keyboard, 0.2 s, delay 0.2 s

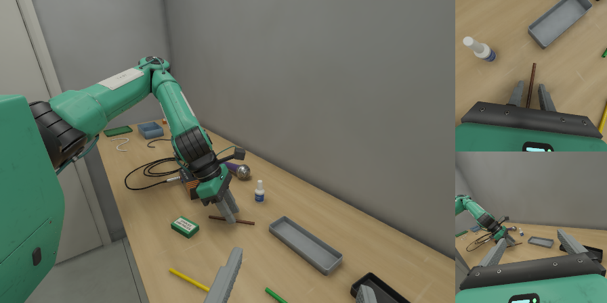R 56 205 147, 33 7 94, 94 6 -34, 110. L -3 393 475, 42 90 -11, -26 0 -97, 32. Camera 419, -2 41 91, 100 4 0

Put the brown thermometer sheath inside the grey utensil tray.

L> a1 f5 s1
